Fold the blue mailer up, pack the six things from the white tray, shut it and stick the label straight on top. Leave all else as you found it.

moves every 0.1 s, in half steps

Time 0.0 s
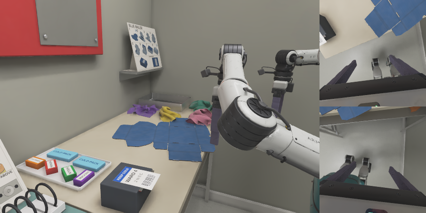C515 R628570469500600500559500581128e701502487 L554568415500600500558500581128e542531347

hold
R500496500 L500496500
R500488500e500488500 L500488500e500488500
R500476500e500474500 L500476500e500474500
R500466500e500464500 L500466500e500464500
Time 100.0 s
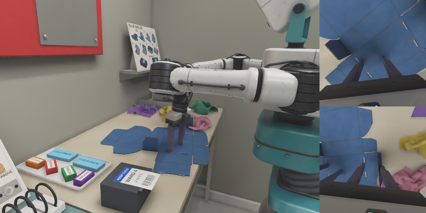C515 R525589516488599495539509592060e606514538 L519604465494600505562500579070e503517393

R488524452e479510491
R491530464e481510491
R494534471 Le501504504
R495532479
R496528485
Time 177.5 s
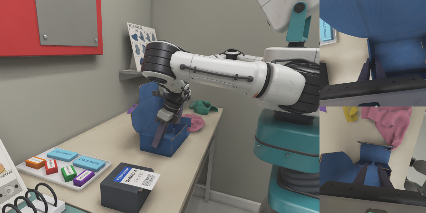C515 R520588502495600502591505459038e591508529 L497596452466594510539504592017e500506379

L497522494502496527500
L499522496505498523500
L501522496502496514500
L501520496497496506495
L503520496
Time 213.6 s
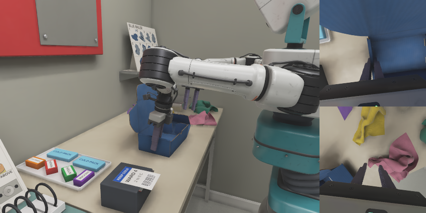C515 R543584545486598486588518544047e628514544 L496599452484599507542500591009e499509376

R456528452496420516500e462514495
R456528450494420515488e457518492
R459532448494430513500
R461536448496446512500
R469540449497470508500
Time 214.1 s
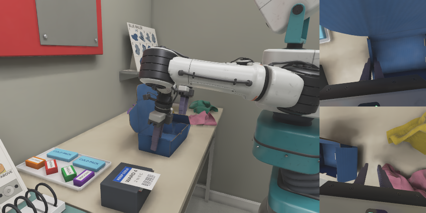C515 R532593531487595473542530585035e615519541 L496599452484599507542500591009e499509376

R476540454497490504500
R481520463497498504500
R484498470495500503500
R487484474493502505500
R489480476489502505500
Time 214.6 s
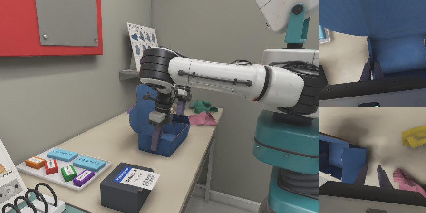C515 R527595521485594468540535585035e612522540 L496599452484599507542500591009e499509376

R489480476487500504500
R487484474487500506500
R486486472485500508500
R484490470485500508500
R482494467485500508500
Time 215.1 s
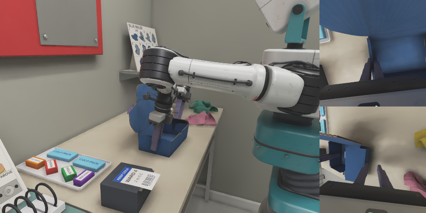C515 R523591514479587456537549579035e612524540 L496599452484599507542500591009e499509376

R484494468487500506500
R491492481491500505500
R495488489
R499484496498500502500
R499482496498500500505
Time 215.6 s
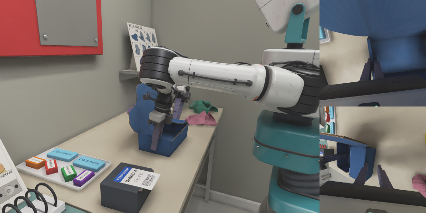C515 R522588510477584451536554576035e612525540 L496599452485599508542499591009e499509376

R495484493
R492486487500500500510
R489494478507500505500
R484500470517500508514
R482504457524500499500e475472492
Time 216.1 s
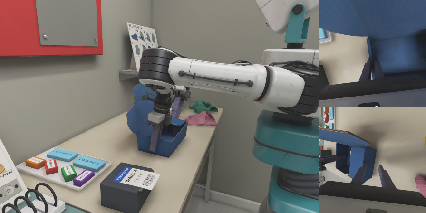C515 R519587507474588460536547581046e612523540 L495600450485599508542499591011e499509374

R479506449526500489504e446466480
R481512445526498487500e439472475
R486516443524498489500e439478471
R489516450517498490500e447484473 L517500527504502499506
R492526453513498492494
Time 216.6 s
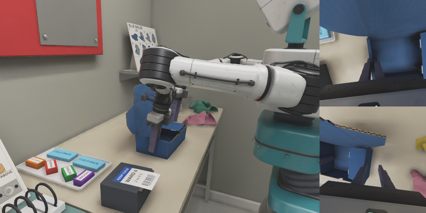C515 R518587504485598488542518589043e600513535 L494599448484599506541501591012e499509374

R496540457514498500500
R497554461515498506486
R496504501498500500500 L498502502500500500500
R504504515495500493515
hold
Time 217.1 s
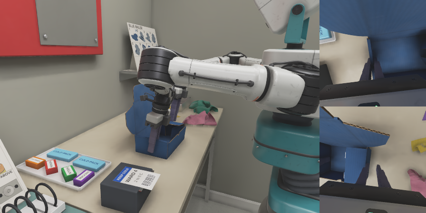C515 R518587504483598494542512590028e599511534 L494600448484598506541501591010e499509373

hold
hold
L501502504500500500506
hold
hold
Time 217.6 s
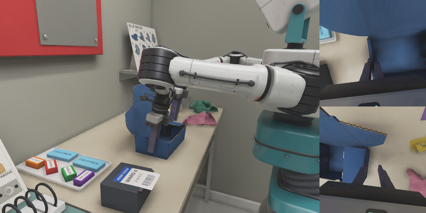C515 R518587505484599495542511590041e599511534 L494600447484598506541501591010e499509372

hold
hold
hold
R498512500482494502494
R501518508465490505500
